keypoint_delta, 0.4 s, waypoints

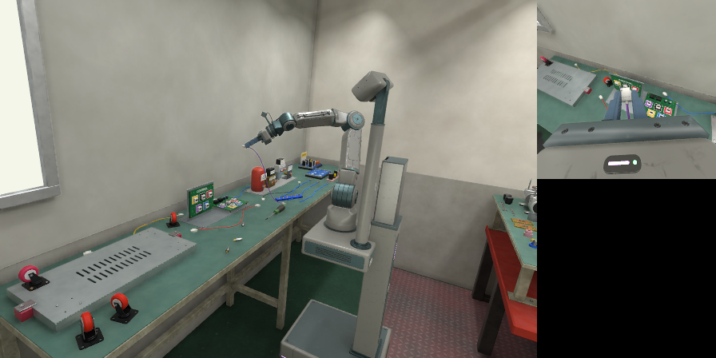R -87 270 1530, -83 55 3, 4 1 100, 18. Base. Camera 658, 2 28 96, 100 -6 0

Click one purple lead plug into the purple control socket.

R490576483496490514493490479 B500500500
